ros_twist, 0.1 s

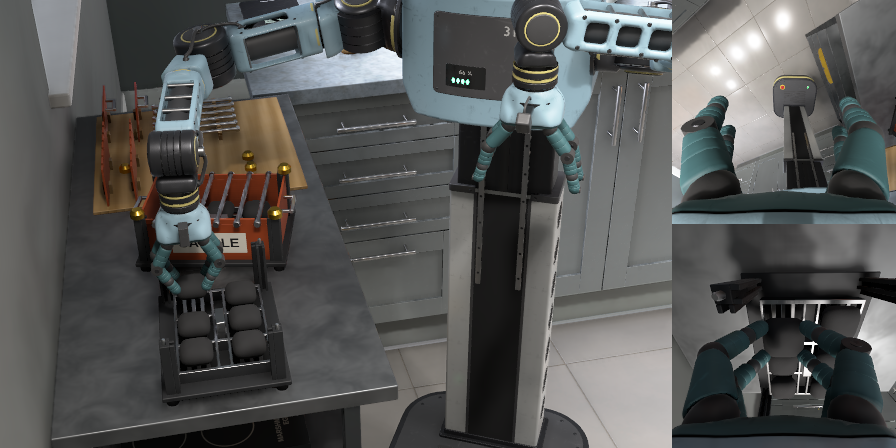R 497 -390 91, 0 0 -100, -49 87 0, 31, tips 19 -24 130, 19 23 130, -19 23 130, -19 -24 130. L 397 109 296, 0 0 -100, 0 -100 0, 112, tips 19 66 131, 19 -66 131, -19 -66 131, -19 66 131. Base. Camera 1636 280 960, -80 -30 -51, -33 94 -4

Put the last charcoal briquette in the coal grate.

right_twist: {linear: {x: 0.000, y: -0.008, z: -0.046}, angular: {x: 0.01, y: 0.01, z: 0.09}}
right_gripper: {position: 0.016}
right_thumb: {thumb_x: 0.000, thumb_y: 0.000, thumb_z: 0.000}
right_index: {index_x: 0.000, index_y: 0.000, index_z: 0.000}
right_middle: {middle_x: 0.000, middle_y: 0.000, middle_z: 0.000}
right_ring: {ring_x: 0.000, ring_y: 0.000, ring_z: 0.000}
left_twist: {linear: {x: 0.000, y: 0.000, z: 0.000}, angular: {x: 0.00, y: 0.00, z: 0.00}}
left_gripper: {position: 0.112}
left_thumb: {thumb_x: 0.000, thumb_y: 0.000, thumb_z: 0.000}
left_index: {index_x: 0.000, index_y: 0.000, index_z: 0.000}
left_middle: {middle_x: 0.000, middle_y: 0.000, middle_z: 0.000}
left_ring: {ring_x: 0.000, ring_y: 0.000, ring_z: 0.000}
cmd_vel: {linear: {x: 0.000, y: 0.000}, angular: {z: 0.00}}
